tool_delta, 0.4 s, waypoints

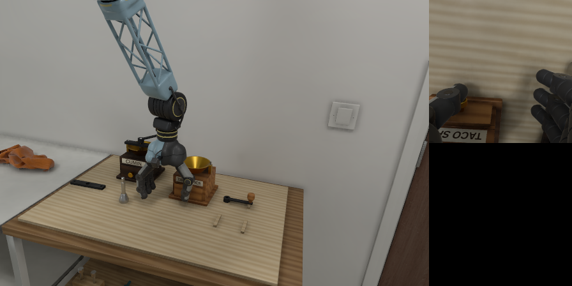R -118 496 850, 0 100 0, -97 0 26, 99, tips 0 -61 176, 30 60 178, 0 61 178, -30 61 178. Camera 550, 2 36 93, 100 -6 0

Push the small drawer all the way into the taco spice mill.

R512500499500500500501t500499500i500500500m500500500r500500500
